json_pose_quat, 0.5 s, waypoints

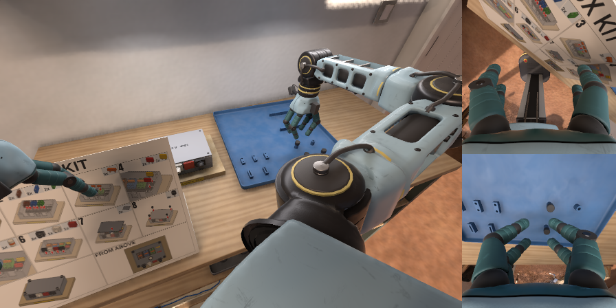R 175 -657 107, -6 4 -100, -62 -78 0, 28, tips 18 -22 131, 19 22 131, -19 22 131, -19 -22 131. L 409 -53 266, 0 0 -100, 0 -100 0, 112, tips 19 66 131, 19 -66 131, -19 -66 131, -19 66 131. Base. Head -59 45. Camera 94 -73 543, 36 -60 -71, -86 -51 0
{"right": {"position": [0.175, -0.657, 0.107], "rotation": [0.011, -0.943, 0.329, 0.034], "gripper": 0.028, "thumb": [0.018, -0.022, 0.131], "index": [0.019, 0.022, 0.131], "middle": [-0.019, 0.022, 0.131], "ring": [-0.019, -0.022, 0.131]}, "left": {"position": [0.409, -0.053, 0.266], "rotation": [0.001, -1.000, 0.000, 0.001], "gripper": 0.112, "thumb": [0.019, 0.066, 0.131], "index": [0.019, -0.066, 0.131], "middle": [-0.019, -0.066, 0.131], "ring": [-0.019, 0.066, 0.131]}, "base": [0.000, 0.000, 0.000], "head": [-1.031, 0.786]}

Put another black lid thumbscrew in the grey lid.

{"right": {"position": [0.154, -0.683, 0.066], "rotation": [0.007, -0.978, 0.203, 0.042], "index": [0.019, 0.023, 0.131]}}
